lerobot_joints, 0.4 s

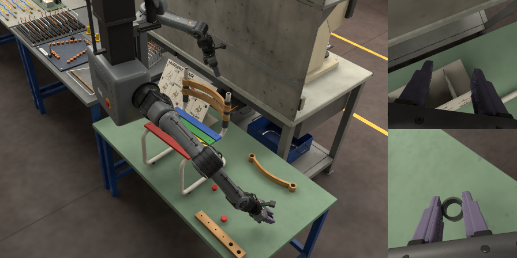R joints 50 86 -111 84 12 -11 -62, 398 -667 73, 65 -22 -73, -46 -88 -15, 30. L joints 106 30 -114 85 -56 4 -56, 640 155 324, 33 -16 -93, -41 -91 1, 55. Torso joints 414. Base. Camera -541 -1407 1593, 42 63 -66, 85 -53 3
{"right_j1.pos": 49.7, "right_j2.pos": 85.5, "right_j3.pos": -110.8, "right_j4.pos": 84.2, "right_j5.pos": 12.0, "right_j6.pos": -11.2, "right_j7.pos": -61.9, "right_grip.pos": 31, "left_j1.pos": 106.2, "left_j2.pos": 29.9, "left_j3.pos": -114.2, "left_j4.pos": 85.0, "left_j5.pos": -56.2, "left_j6.pos": 4.4, "left_j7.pos": -56.4, "left_grip.pos": 58, "t1.pos": 413.6, "forward.pos": 0.0, "left.pos": 0.0, "turn_left.pos": 0.0}

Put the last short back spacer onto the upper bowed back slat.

{"right_j1.pos": 54.3, "right_j2.pos": 83.7, "right_j3.pos": -105.0, "right_j4.pos": 85.9, "right_j5.pos": 3.9, "right_j6.pos": 3.3, "right_j7.pos": -68.1, "right_grip.pos": 0, "left_j1.pos": 106.2, "left_j2.pos": 29.9, "left_j3.pos": -114.2, "left_j4.pos": 85.0, "left_j5.pos": -56.2, "left_j6.pos": 4.4, "left_j7.pos": -56.5, "left_grip.pos": 58, "t1.pos": 413.7, "forward.pos": 0.1, "left.pos": -0.1, "turn_left.pos": 0.0}
